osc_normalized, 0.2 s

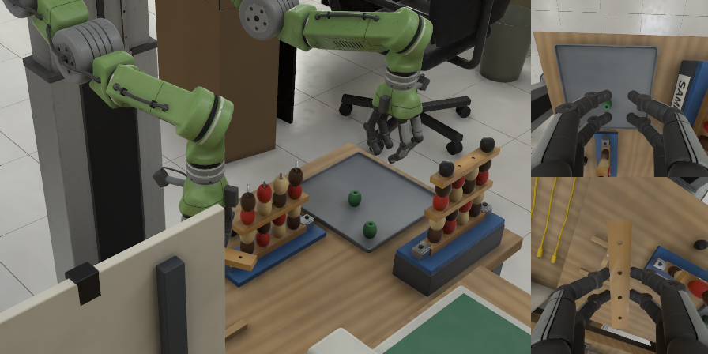R 516 -186 135, 1 0 -100, -47 88 0, 22, tips 18 -18 146, 18 20 146, -18 20 146, -18 -19 146. L 509 290 132, 0 0 -100, 100 1 0, 22, tips 19 19 147, 18 -19 146, -18 -19 147, -18 19 146. Base. Camera 1361 -853 1019, -60 57 -57, 67 74 3

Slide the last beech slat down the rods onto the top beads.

[-0.044, 0.112, 0.132, -0.002, -0.003, 0.235, 0.88, 0.000, 0.000, 0.000, 0.000, 0.000, 0.000, 0.000, 0.000, 0.000, 0.000, 0.000, 0.000, 0.002, 0.013, -0.007, 0.000, 0.000, 0.000, 0.66, 0.000, 0.000, 0.000, 0.000, 0.000, 0.000, 0.000, 0.000, 0.000, 0.000, 0.000, 0.000, 0.000, 0.000, 0.000]
